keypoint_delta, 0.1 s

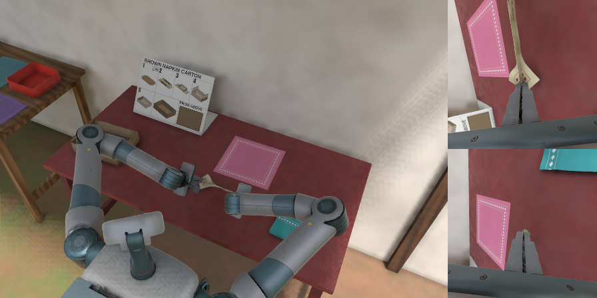R 120 1291 1014, 23 71 66, -30 70 -65, 2. L -82 1292 1110, 36 71 60, -30 70 -65, 2. Base. Camera 2158, 1 70 71, 100 -2 0

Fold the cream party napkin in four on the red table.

R507508514503490507501497503 L506507514505492509502497502
